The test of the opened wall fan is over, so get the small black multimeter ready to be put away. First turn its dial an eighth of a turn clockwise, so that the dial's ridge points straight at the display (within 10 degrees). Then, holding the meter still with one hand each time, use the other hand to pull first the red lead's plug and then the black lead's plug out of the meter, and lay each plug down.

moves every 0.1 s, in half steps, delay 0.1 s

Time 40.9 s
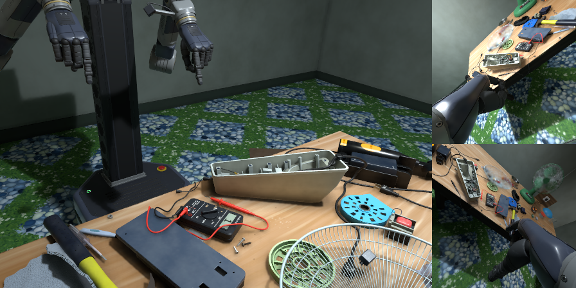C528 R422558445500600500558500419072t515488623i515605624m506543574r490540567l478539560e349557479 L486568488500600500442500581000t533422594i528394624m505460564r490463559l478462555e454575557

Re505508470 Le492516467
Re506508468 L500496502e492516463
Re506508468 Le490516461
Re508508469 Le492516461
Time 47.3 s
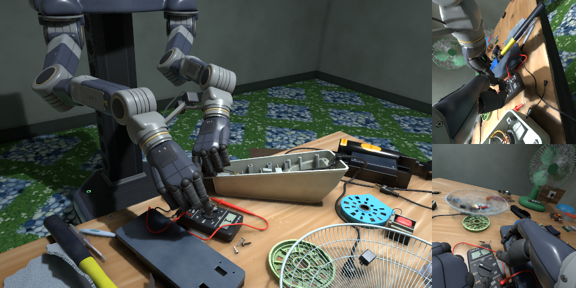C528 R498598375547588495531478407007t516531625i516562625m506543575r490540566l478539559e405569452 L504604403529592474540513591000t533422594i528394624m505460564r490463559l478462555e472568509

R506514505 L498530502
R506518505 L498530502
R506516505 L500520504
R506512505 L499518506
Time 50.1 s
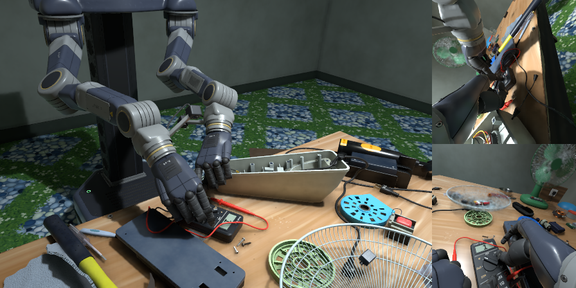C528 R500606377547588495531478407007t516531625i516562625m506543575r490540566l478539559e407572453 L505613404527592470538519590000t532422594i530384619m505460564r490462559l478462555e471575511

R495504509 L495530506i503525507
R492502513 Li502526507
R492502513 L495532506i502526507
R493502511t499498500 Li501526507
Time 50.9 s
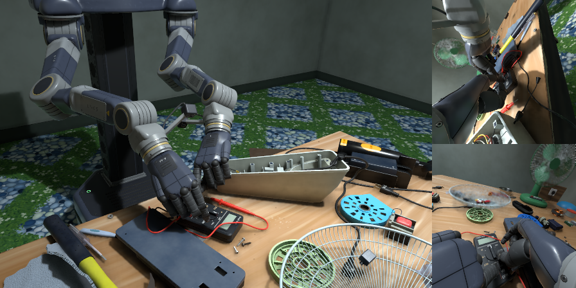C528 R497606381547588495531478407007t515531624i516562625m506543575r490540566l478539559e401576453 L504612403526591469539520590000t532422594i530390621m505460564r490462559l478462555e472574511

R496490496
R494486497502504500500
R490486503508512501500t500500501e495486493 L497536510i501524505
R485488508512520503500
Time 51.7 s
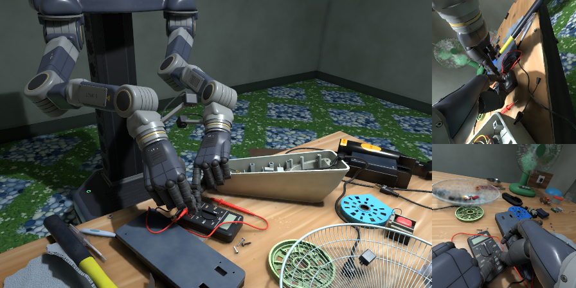C528 R491603383544590496512490401007t515530625i516562625m506543575r490540566l478539559e399574451 L504612403526591469539520590000t532422594i529390621m505460564r490462559l478462555e472574511

R489506509508514503500
R495506506506508503500
R498504502504504500500 Li501523505
hold
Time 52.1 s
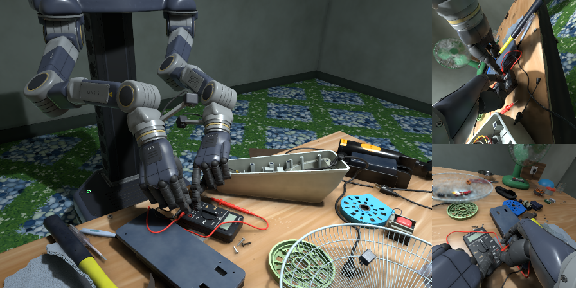C528 R489604384543590497503496400007t515530625i516562625m506543575r490540566l478539559e399574451 L504612403526591469539520590000t532422594i528391621m505460564r490462559l478462555e472574511

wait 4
R502502500 Li502523505
hold
hold
L499536512
hold
hold
hold
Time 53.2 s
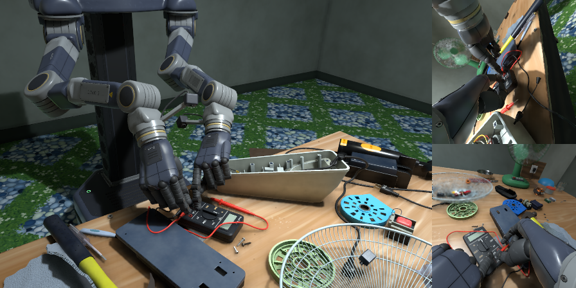C528 R489604384543590498503496400007t515530625i516562625m506543575r490540566l478539559e399574451 L504612403526591469539520590000t532422594i529390621m505460564r490462559l478462555e472574511

Li502524506
hold
hold
hold
Li502523505
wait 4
Li503522505
hold
R502502498
R502510498 Li503522504
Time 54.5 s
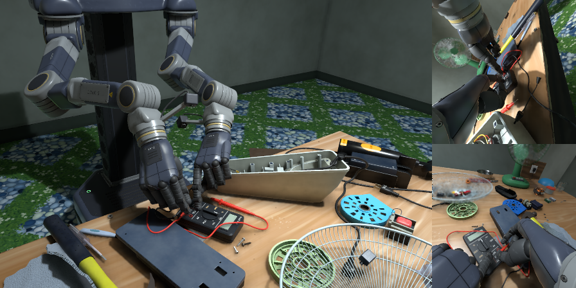C528 R489604384543590498503496400007t515530625i516562625m506543575r490540566l478539559e399574451 L504612403526591469539520590000t532422594i529390622m505460564r490462559l478462555e472574511

R502516500
R500518500
R498516500 Li502523504
R494510503
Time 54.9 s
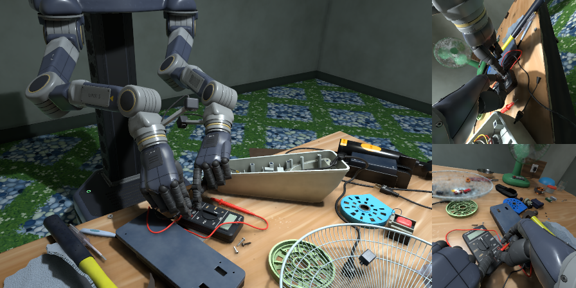C528 R489607384543590498503496400007t515530625i516562625m506543575r490540566l478539559e399575452 L504612403526591469538520590000t532422594i529389621m505460564r490462559l478462555e472574511

R491504507
R489504509t500500499 Li502524505
R489504509t499500499
R489504507 Li502525505
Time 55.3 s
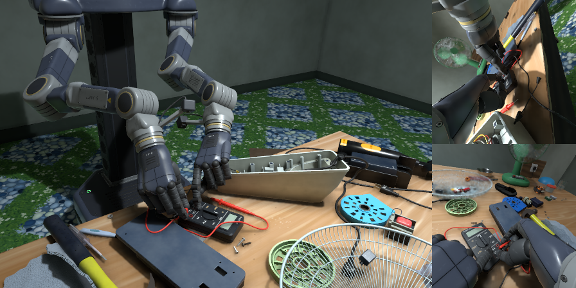C528 R487608385543590498503496400007t516532625i515563626m506543575r490540566l478539559e397577452 L504612403526591469538520590000t532422594i529390621m505460564r490462559l478462555e472574511

R489504507t499499500
R493502505i500497499
Li502526506
R504500498i500496499
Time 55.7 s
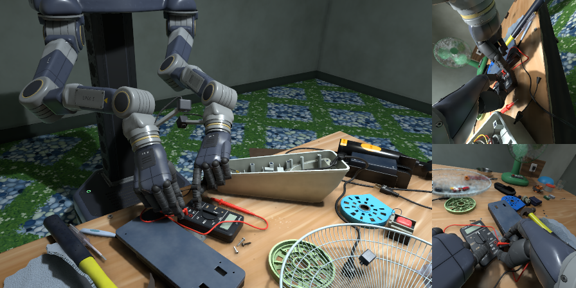C528 R485608386543590498503496400008t515531624i515565626m506543575r490540566l478539559e395578452 L504612403526591469538520590000t532422594i529390621m505460564r490462559l478462555e472574511

R509500495
R511500493i500496499 Li502525505
R511502495
R508502497t501501500i500501500e506490497 Li502524505
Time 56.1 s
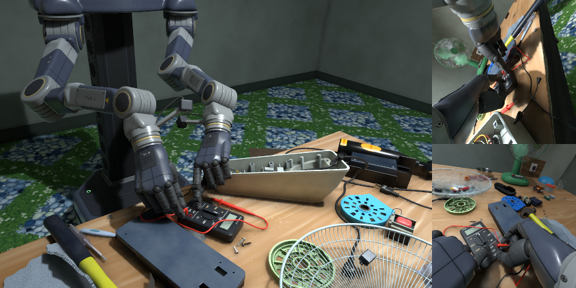C528 R486608385543590498503496400008t514530624i515561625m506543575r490540566l478539559e396577452 L504612403526591469538520590000t532422594i529391622m505460564r490462559l478462555e472574511

hold
Rt503502501
Rt503503500
hold
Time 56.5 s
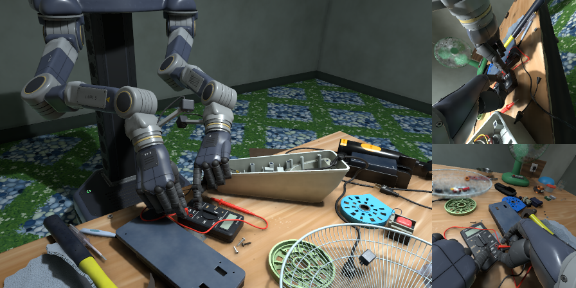C528 R487608385543590498503496400008t513529624i516562625m506543575r490540566l478539559e397576452 L504612403526591469538520590000t532422594i529390622m505460564r490462559l478462555e472574511

hold
hold
hold
R504504500
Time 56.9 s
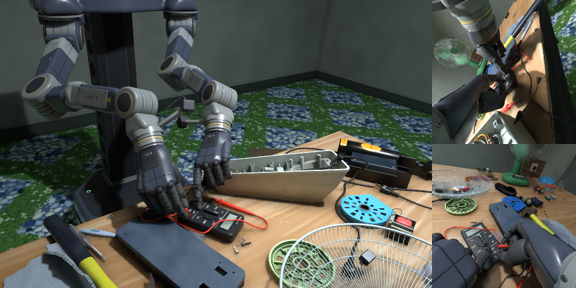C528 R487608385543590498503496400006t516532624i516562625m506543575r490540566l478539559e397576452 L504612403526591469538520590000t532422594i529390622m505460564r490462559l478462555e472574511

R506506501t499500500
R506506501
hold
Rt499499500
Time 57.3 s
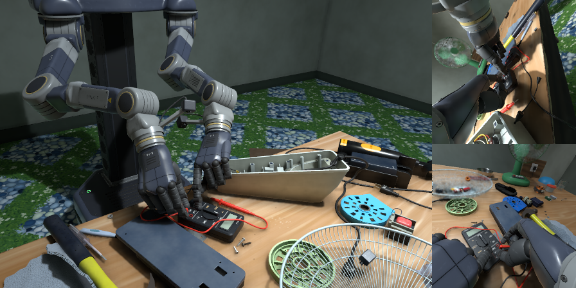C528 R488608385543590498503496400005t516533624i516562625m506543575r490540566l478539559e397576452 L504612403526591469538520590000t532422594i529390622m505460564r490462559l478462555e472574511

Li503524504
Rt498498501
Rt498497501
hold
Rt498496501
hold
Rt497496501 Li503523505
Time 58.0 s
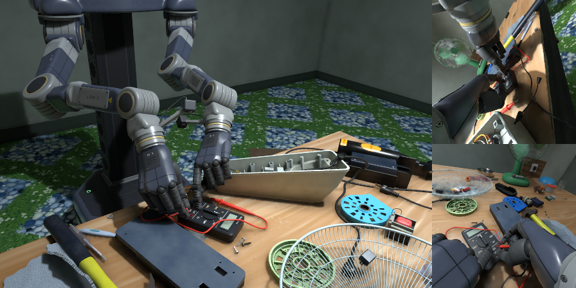C528 R488608385543590498503496400005t516533624i516562625m506543575r490540566l478539559e397576452 L504612403526591469538520590000t532422594i529391621m505460564r490462559l478462555e472574511

Rt497495501
Rt498502500i500498500
R500508500t499504500i500497501
Rt499505500
Rt499505500i500496500
Rt499502500i500494500
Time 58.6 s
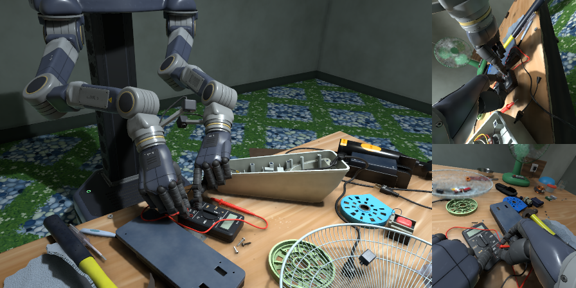C528 R488608386543590498503496400002t516535625i516560626m506543575r490540566l478539559e397576452 L504612403526591469538520590000t532422594i529390621m505460564r490462559l478462555e472574511

Rt499500500i501494500
Rt499504499i500497499m500500499
Rt500512496i502491496m500500498r500500498l501500499
Rt501521492i503483492m500500497r500500497l501500497
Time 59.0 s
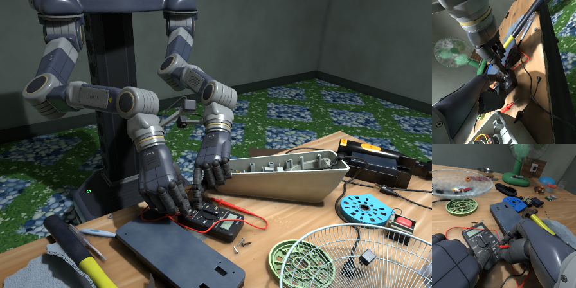C528 R488608385543590498503496400000t516536625i516556626m506543575r490540566l478539559e397576452 L504612403526591469538520590000t532422594i529390621m505460564r490462559l478462555e472574511

R498508498t501526489i504478489m500500497 Li502524505
Rt501524490m500500497r500500497
Rm500500497r500500497l501500497
Ri503478490m500500497
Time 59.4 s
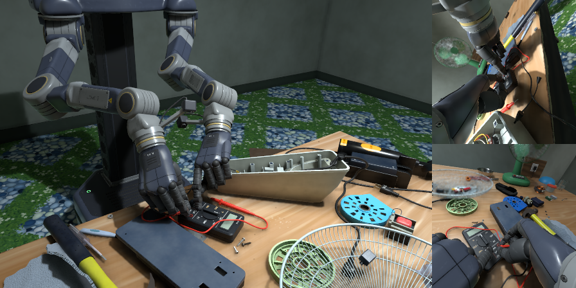C528 R488608386543590498503496400000t517539624i517555625m506544571r490540563l479539557e397576452 L504612403526591469538520590000t532422594i529390621m505460564r490462559l478462555e472574511

Rm500500497r500500497
R498502498m500500497r500501497l500500498
R498498498
R498496496m500500497r500501498l500501498
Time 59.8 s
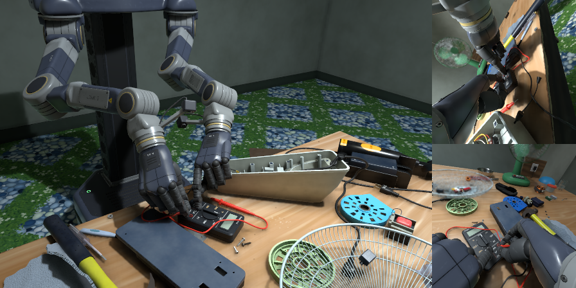C528 R488608385543590498503496400000t517539624i516556625m506544568r490540559l479539554e397576452 L504612403526591469538520590000t532422594i529390621m505460564r490462559l478462555e472574511

R498494498
R498492498m500500497r500501498
R498490498
R498488498i504478489m500501498l500501499
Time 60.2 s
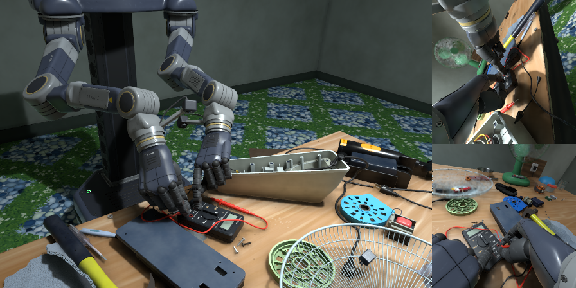C528 R488608385542591498503496400000t516539624i516555625m506544565r490541557l479540552e398576452 L504612403526591469538520590000t532422594i529390621m505460564r490462559l478462555e472574511

R498486498r499501499
R500484498
R500482498
R498480498
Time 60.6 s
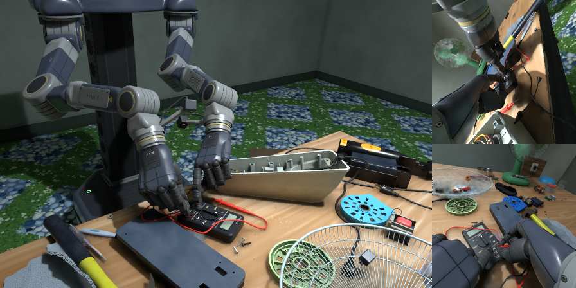C528 R488608385542591498503497400000t516539624i518555625m506545563r490542556l478541551e398575452 L504612403526591469538520590000t532422594i529390621m505460564r490462559l478462555e472574511

hold
R498482496
Rt505523490r500501500l500501500
hold
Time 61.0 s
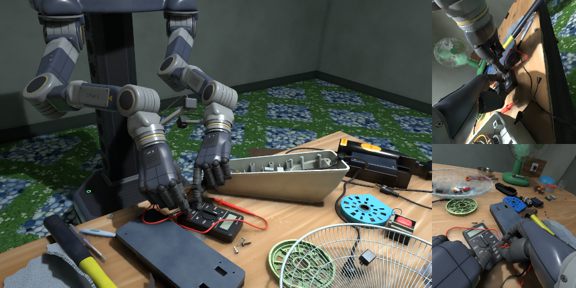C528 R488607385542591499503497400000t514539624i518554625m506545563r490542556l478541551e398575452 L504612403526591469538520590000t532422594i529390621m505460564r490462559l478462555e472574511

hold
R498482498
R500480498t506523490i502480490
R500478498
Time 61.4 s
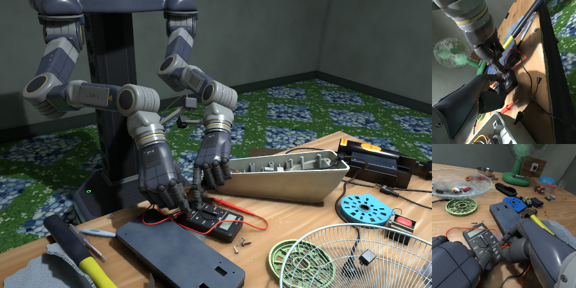C528 R488607385542591499503497400000t514539624i518554625m506545563r490543556l478542551e398575452 L504612403526591469538520590000t532422594i529390621m505460564r490462559l478462555e472574511

R500480498t507523490 Li501525505
R500496500t503516493i501486493 L497536512
Rt504518492i502484492
Rt501499502i497502502m500499512r500498510l501497508
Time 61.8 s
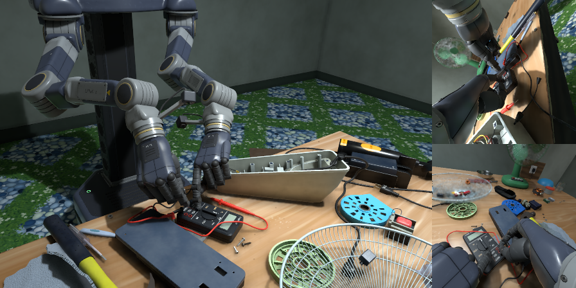C528 R488603385543590498503496400000t514544622i519550623m506545563r490543556l478542551e397574451 L504612403526591469538520590000t532422594i529390621m505460564r490462559l478462555e472574511

Rt502499502
Ri499500502
Rt503489500i499510500r500500502 Li502525505
R498500498500496500500r500500501l500500501
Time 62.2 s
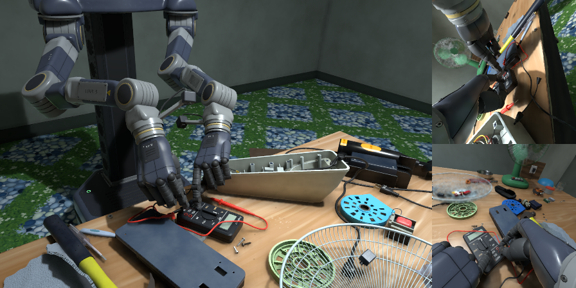C528 R488604385543590498503496400000t512541624i516553626m506544574r490541565l479539559e398574451 L504612403526591469538520590000t532422594i529390621m505460564r490462559l478462555e472574511

R494498495500490500500
R489498491500486500500
R487498490500484500500
R487500490500484502500
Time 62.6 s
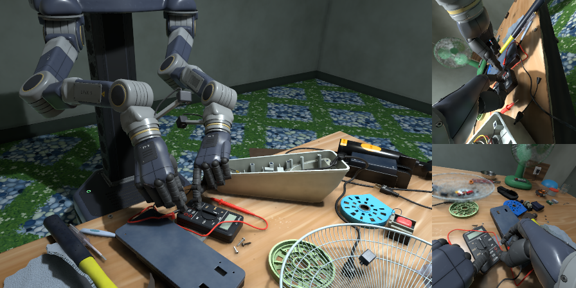C528 R486603384543590500510496401007t515531624i516562625m506544575r490541566l479539560e396574451 L504612403526591469538520590000t532422594i529390621m505460564r490462559l478462555e472574511

R485500490500484500500
R487500490502482500500
R487502490502482500500
R487502490500484500500
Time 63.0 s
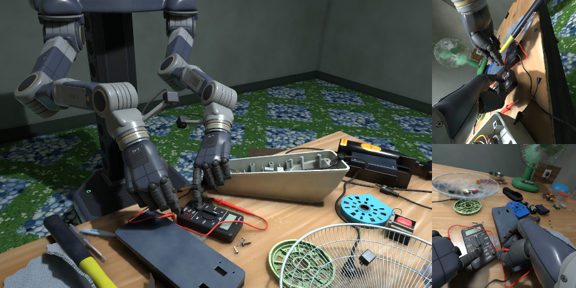C528 R483603382542591507523497403007t515531624i516562625m506544575r490541566l478539560e394574451 L504612403526591469538520590000t532422594i529390621m505460564r490462559l478462555e472574511

R487504492500484500500
R491504493500486500500
R494506495498492500500
R498512498 Li502526505
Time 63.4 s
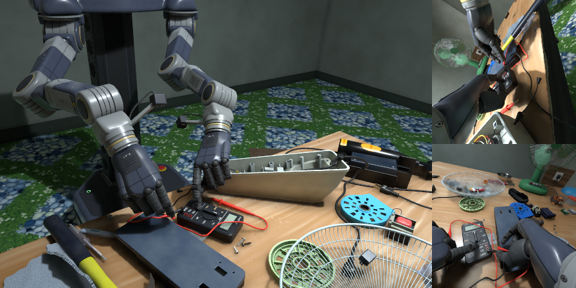C528 R480604380541591512534497406007t515531624i516562625m506544575r490541566l478539560e393574450 L504612403526591469538520590000t532422594i529390621m505460564r490462559l478462555e472574511

R500518500
R502516500
R502512500
hold
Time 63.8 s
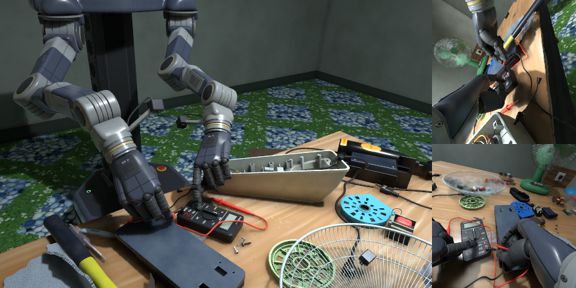C528 R480607380541591511535496407007t515531624i516562625m506544575r490541566l478539560e392576451 L504612403526591469538520590000t532422594i529390621m505460564r490462559l478462555e472574511

R500504502
hold
hold
R502504500
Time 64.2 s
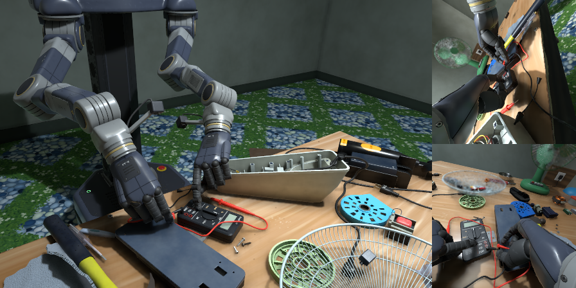C528 R480607380541591511535496407007t515531624i516563625m506544575r490541566l478539560e392576451 L504612403526591469538520590000t532422594i529390621m505460564r490462559l478462555e472574511

Ri499500500e500494498
hold
hold
hold
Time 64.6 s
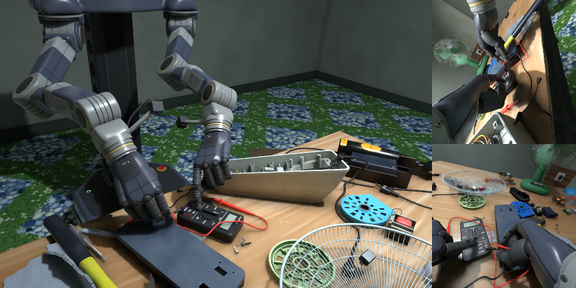C528 R480607380541591511535496407007t515531624i515562625m506544575r490541566l478539560e392575451 L504612403526591469538520590000t532422594i529390621m505460564r490462559l478462555e472573511

Rt500504500i500496500
R500506500
Rt500504500i501495500
Rt500505500i501495500 Li503525505
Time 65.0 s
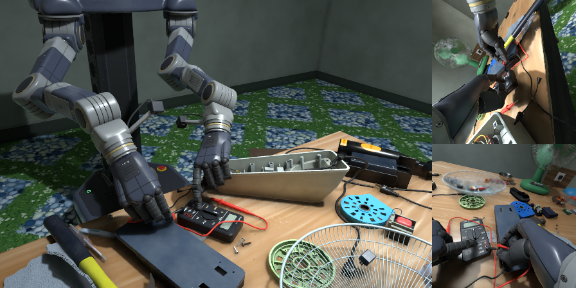C528 R480607380541591511535495407004t515533624i516560625m506544575r490541566l478539560e392575451 L504612403526591469538520590000t532422594i529390621m505460564r490462559l478462555e472573511

Ri501495500
R502506500t500505500i500498500
Rt500506500i500501500
Rt500507499
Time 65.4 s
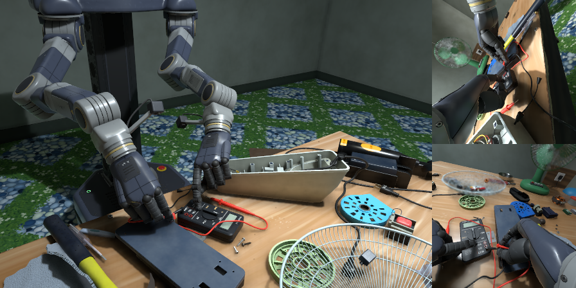C528 R480607380541591511535495407000t515535625i516557626m506544575r490541566l478539560e392575451 L504612403526591469538520590000t532422594i529390621m505460564r490462559l478462555e472573511

Rt500508499
Ri500499500
Rt500507498i500494498m500500499r500500499l500500499
Rt501512495i501489496m500500497r500500497l501500497
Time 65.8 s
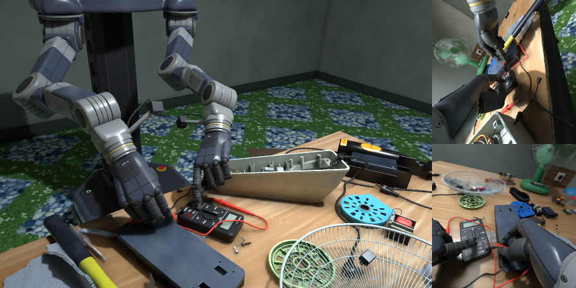C528 R480607380541591511535495407000t515540625i516558626m506544575r490541566l478539560e392575451 L504612403526591469538520590000t532422594i529390621m505460564r490462559l478462555e472573511

Rt501515494i502486495
Rm500500497r500500497
R500504500m500500497r500500497l501501497
R500498500m500500497
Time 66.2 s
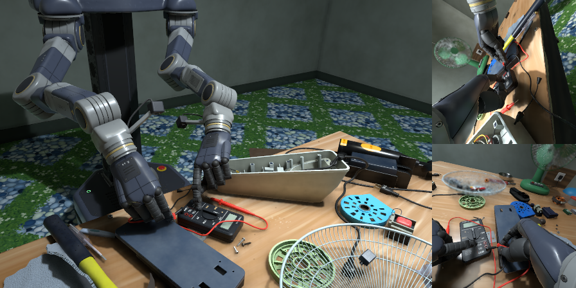C528 R480607380541591511535495407000t515541624i516557625m506544571r490541563l479539557e392575451 L504612403526591469538520590000t532422594i529390621m505460564r490462559l478462555e472573511

R502492500m500500497r500500497
R502484498t501512496i502488496m500500497r500500497l500500498
R502480498t501508498i501492498m500500497l500500498
R502482498t501506498i501494498m500500497r500501498l500501498
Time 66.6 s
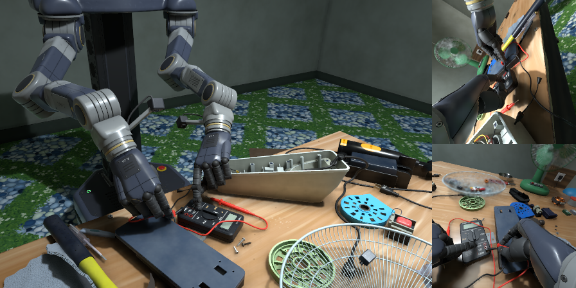C528 R480605380541591511535496407000t515541624i516557626m506544568r490540560l479540554e392574451 L504612403526591469538520590000t532422594i529390621m505460564r490462559l478462555e472574511

R502486498l500501499
R502490500r500502499l500501500
R502494500t501507498r500501500
Li502525505
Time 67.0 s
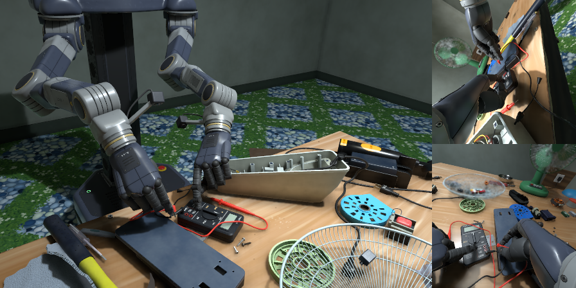C528 R480602379541591511535496407000t515540625i516557625m507544565r490542558l479541552e393573450 L504612403526591469538520590000t532422594i529390621m505460564r490462559l478462555e472574511

hold
hold
Li502524505
hold
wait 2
